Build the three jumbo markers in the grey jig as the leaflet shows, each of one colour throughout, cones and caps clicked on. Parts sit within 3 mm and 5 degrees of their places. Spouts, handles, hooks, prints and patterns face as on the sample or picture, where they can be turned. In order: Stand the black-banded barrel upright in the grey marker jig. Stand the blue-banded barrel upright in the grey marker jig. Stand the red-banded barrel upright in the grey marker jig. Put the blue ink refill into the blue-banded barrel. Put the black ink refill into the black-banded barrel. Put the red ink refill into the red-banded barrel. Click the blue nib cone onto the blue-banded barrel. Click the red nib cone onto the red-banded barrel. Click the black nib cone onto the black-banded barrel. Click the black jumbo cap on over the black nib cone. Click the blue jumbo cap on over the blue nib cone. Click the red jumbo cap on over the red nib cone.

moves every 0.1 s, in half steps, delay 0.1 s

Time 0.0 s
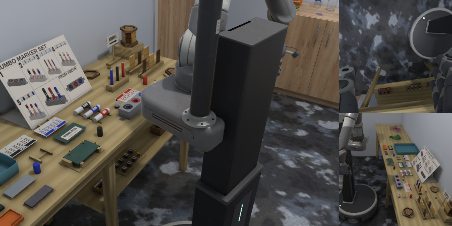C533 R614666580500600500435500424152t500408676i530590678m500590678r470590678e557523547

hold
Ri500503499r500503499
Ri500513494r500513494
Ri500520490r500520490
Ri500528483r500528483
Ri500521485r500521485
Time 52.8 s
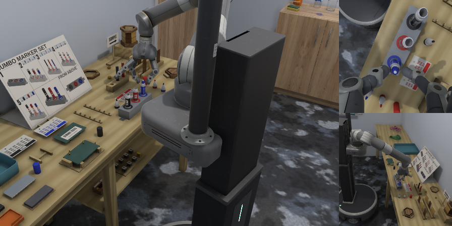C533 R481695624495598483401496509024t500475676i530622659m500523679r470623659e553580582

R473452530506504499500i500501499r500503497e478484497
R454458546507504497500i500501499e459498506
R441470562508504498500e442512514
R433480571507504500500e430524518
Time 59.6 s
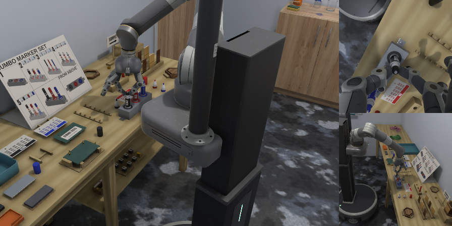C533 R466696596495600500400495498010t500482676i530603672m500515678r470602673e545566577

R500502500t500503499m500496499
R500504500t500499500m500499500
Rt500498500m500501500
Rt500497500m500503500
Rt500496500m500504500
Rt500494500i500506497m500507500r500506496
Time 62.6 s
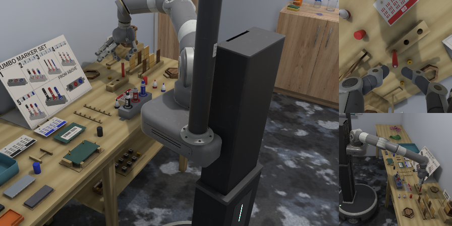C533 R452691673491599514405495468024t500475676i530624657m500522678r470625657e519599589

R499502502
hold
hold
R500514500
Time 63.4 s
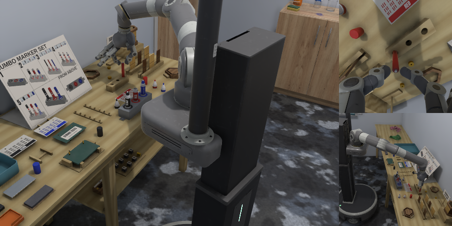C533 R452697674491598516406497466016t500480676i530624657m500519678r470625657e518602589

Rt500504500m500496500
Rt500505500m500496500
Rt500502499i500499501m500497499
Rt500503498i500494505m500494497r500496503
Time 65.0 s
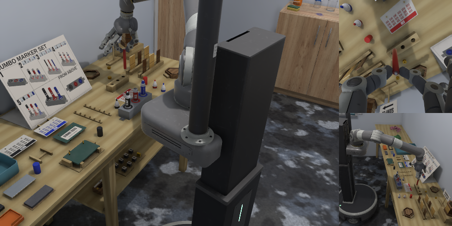C533 R456672660489598516408496460010t500483676i530603672m500516678r470606671e531580585

R534474407497494501500
R533478404497494501500
R534482403497494501500
R534488403497494501500e552452458
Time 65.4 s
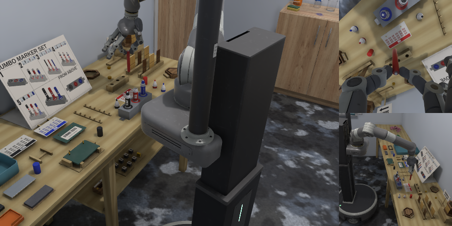C533 R465666637488598515410496456010t500483676i530603672m500516678r470606671e548562574

R534492403498494499500e550460459
R532498406498494499500
R528506415497492501500
R524514429496492499500
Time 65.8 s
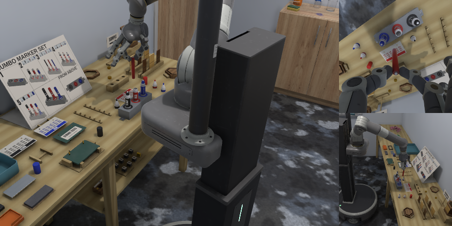C533 R472666616488598515413496451010t500483676i530603672m500516678r470606671e558553564

R517516454496494499500
R508514477498494499500
R503508492
R499502497
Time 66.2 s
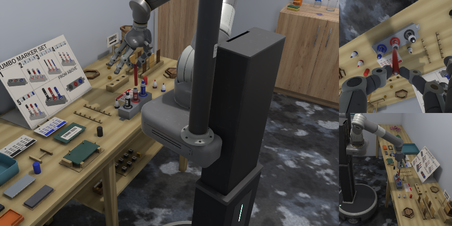C533 R474669610488598513415497448010t500483676i530603672m500516678r470606671e560552562

hold
hold
R498508499499500502500
R498516499499500504500
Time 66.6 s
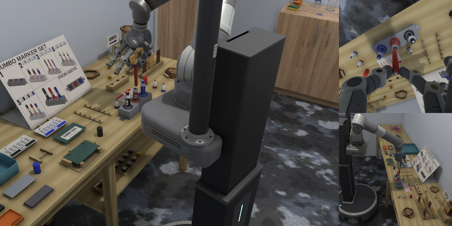C533 R474669609487598513415496448010t500483676i530603672m500516678r470606671e560552563

R497522501
R500528500
R500542500e498522521
R500554500e496530527
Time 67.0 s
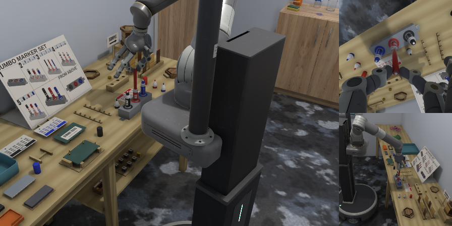C533 R474676609486598513415495448010t500483676i530603672m500516678r470606671e560556566

R500562500
R500562500
R498562499
R500556500
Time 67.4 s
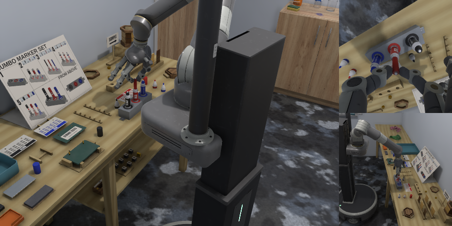C533 R473688609486598513415495448010t500483676i530603672m500516678r470606671e558561571

R500540500
R501524498
R501510498
R500502500
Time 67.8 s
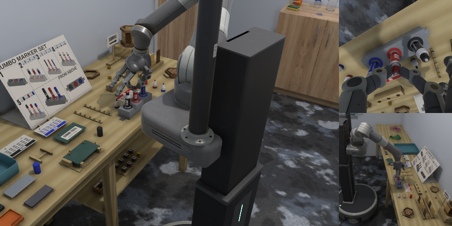C533 R474696609486598513415495448010t500483676i530603672m500516678r470606671e555565574

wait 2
R500502500t500503499m500494498
Rt500501500m500498500
R500502500t500499500m500501500
Rt500498500m500502500
Rt500496500m500503500
Rt500495500m500504500
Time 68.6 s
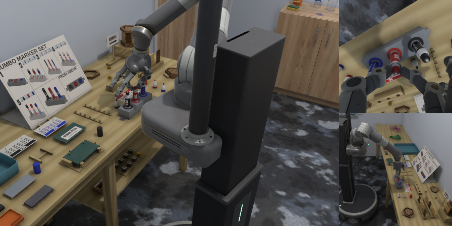C533 R474696609486598513415495448015t500481676i530603672m500519678r470606671e555566574

Rt500494500i500510494m500505500r500509494
Rt500496500i500515490m500503500r500513491
Rt500499500i500516489m500501500r500512491
R500492500i500512491r500509492e508502498
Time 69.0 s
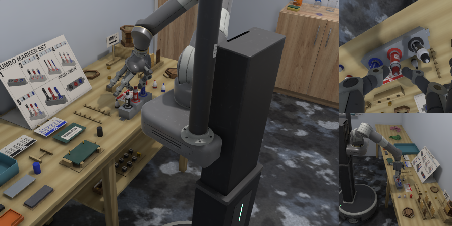C533 R474697609486598513415495448023t500476676i530614666m500523678r470616665e555566575

R500482500i500507494
R504468505500506500500i500504496r500503497
R510454514500512500500
R524452533500518500500
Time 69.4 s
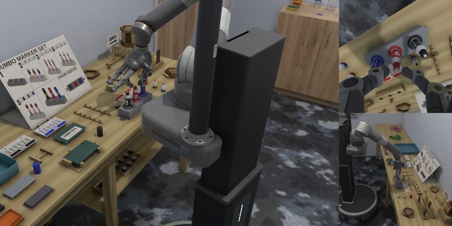C533 R474691610486598513413495450023t500476676i530623658m500523678r470616664e556564573

R541460554500524500500i500501499r500505495
R552474569500526500500r500506495e527502492
R557486580500524500500e526514501
R560500582498522499500e519520508
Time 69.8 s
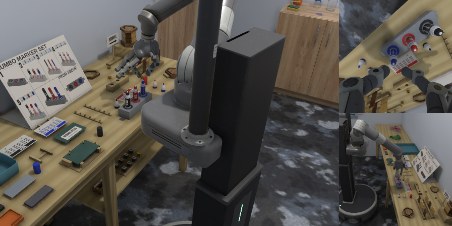C533 R484684623489598516406495466023t500476676i530624657m500523678r470616664e561561569

R560510582498522499500r500505496e515526513
R559524581501522498500r500505496e512534518
R557538577501522498500r500505496
R549554567501520498500r500505496
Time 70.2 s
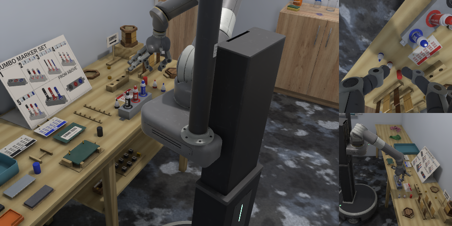C533 R498688643493598516401495484023t500476676i530624657m500523678r470621660e565569573

R540566556501520498500
R528574541503518499500
R518572524503516499500e493550524
R508556510503510499500
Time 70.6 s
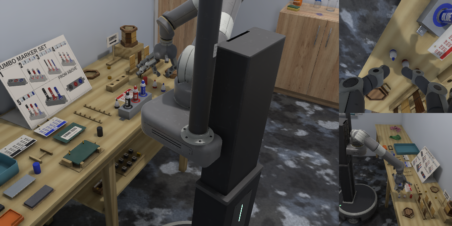C533 R505704652495598517400496498023t500476676i530624657m500523678r470624657e564581579

R501536503501506498500
R499516502
hold
hold
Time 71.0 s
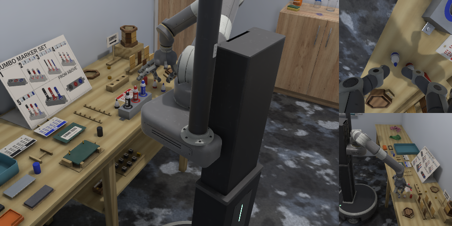C533 R506709653497598517400496501023t500476676i530624657m500523678r470624657e562584581

R499516497
R498530496502498501500
R497530498
R498520499t500505500m500495500
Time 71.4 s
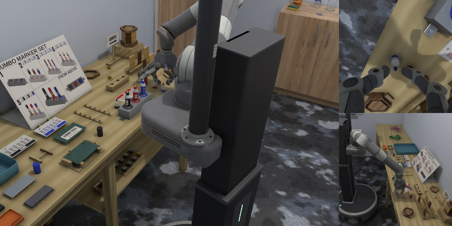C533 R506713652496598518400496500023t500476676i530624657m500523678r470625657e562585582

R500512500m500494500
Rt500505500m500494500
R501502498t500505500m500494500
Rt500505500m500494500
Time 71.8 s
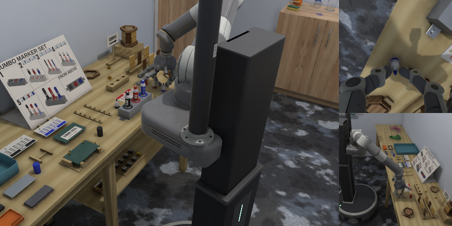C533 R505715652496598518400496500011t500482676i530624657m500516678r470625657e562587582

Rt500505500m500494500
Rt500502499i500500501m500496498r500499500
R500500500t500504498i500496504m500492496r500495504
R500492500i500493506r500493506
R500476500t500506498i500493506m500492497r500492506
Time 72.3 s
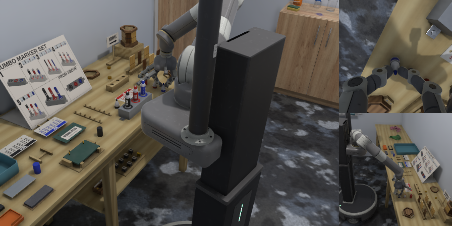C533 R505715652496598518400496500007t500483676i530623659m500514678r470622659e562587582

R498452499500502500500i500492506r500492506
R497432498500504500500i500492506r500492506e510460482
R493414493500506500500i500492506r500492505e508450477
R490402486498508499500i500492505r500492505e503438471
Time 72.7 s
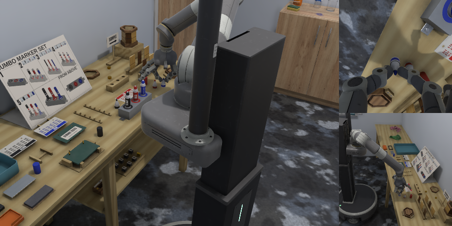C533 R505703652496598518400496502007t500483676i530613666m500514678r470612667e563578578

R481398475498508499500r500493504
R469406464497508501500
R459420450499512502500i500496502r500497502
R449436439500514500500e478444468
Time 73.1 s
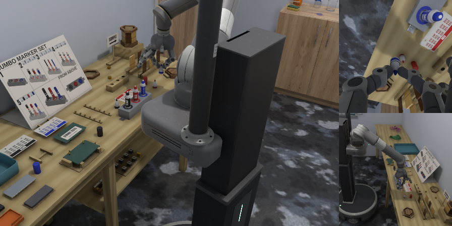C533 R500682646497598518401495509007t500483676i530606671m500514678r470604671e561563571

R438460427498514499500e470456477
R435486425498516499500e463466487
R441512434498516499500e461482498
R453530444497516501500e464498507
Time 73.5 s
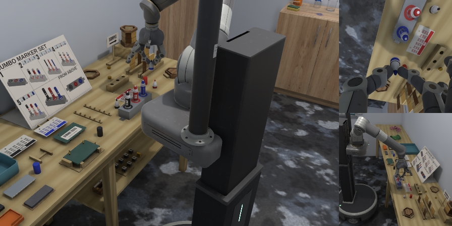C533 R487675630500598519402496521007t500483676i530603672m500514678r470603672e553555567

R473532465499512502500e476506510
R487526484500506500500e488508511
R496514495500502500500
hold
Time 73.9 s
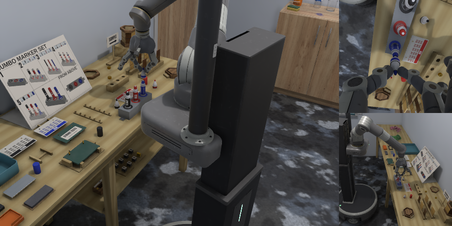C533 R481682623501598518404496528007t500483676i530603672m500514678r470603672e550556569

hold
R498506499
R497514501
R497520501498500499500
